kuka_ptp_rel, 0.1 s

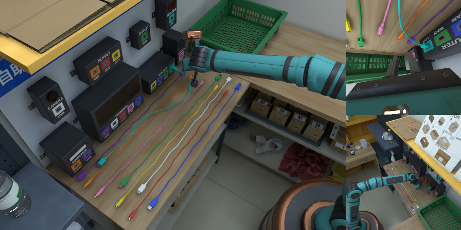R joints 11 15 94 -42 47 70, 860 -273 93, 35 -58 -74, 85 52 -1, 25. Camera 551 615 906, 26 -57 -78, -91 -42 0

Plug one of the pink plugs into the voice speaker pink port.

PTP_REL {A1 -0.66, A2 0.59, A3 -0.40, A4 -1.78, A5 4.26, A6 5.42}
